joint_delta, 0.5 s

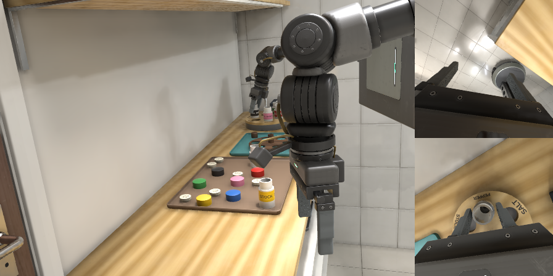R joints 93 77 -115 37 -56 18 93, 395 -875 83, 28 -19 -94, -57 -82 0, 53. L joints 131 59 -142 93 -73 19 117, 479 540 182, 0 0 -100, 0 -100 0, 110. Torso joints 760. Base. Camera 629 1113 504, 1 -96 -27, -99 2 -10

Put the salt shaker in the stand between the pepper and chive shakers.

R636526529554378394447505 L500500500501500500501500 B500500500
